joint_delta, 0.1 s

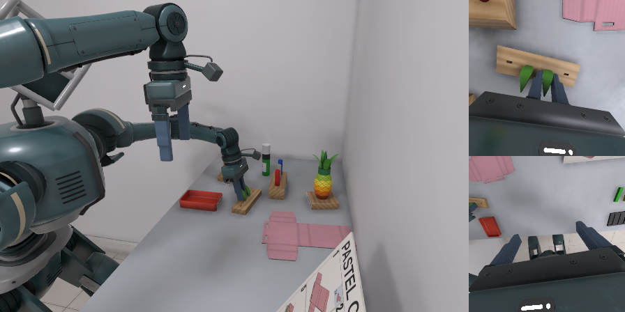R joints 147 24 -114 85 -40 98 -126, 403 -107 358, 0 0 -100, 0 -100 0, 110. L joints 72 61 -73 106 77 -82 25, 488 288 38, 22 -7 -97, -31 -95 0, 18. Torso joints 253. Base. Camera 577 -639 535, -11 93 -35, 99 11 -3

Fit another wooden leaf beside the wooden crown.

L508500506501507489500482 B500500500
